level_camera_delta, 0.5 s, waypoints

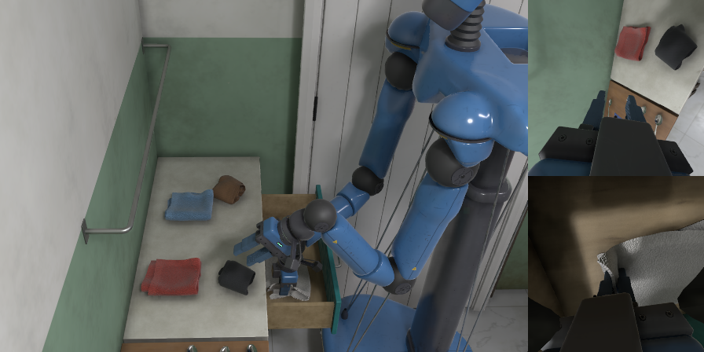R 87 1375 1179, -8 99 7, -10 -8 99, 12. L -27 994 960, -77 64 6, 64 77 3, 39. Base. Camera 2014, 1 62 79, 100 -2 0

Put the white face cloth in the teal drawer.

R500493500500499500501 L500500500500500500500 B500500500
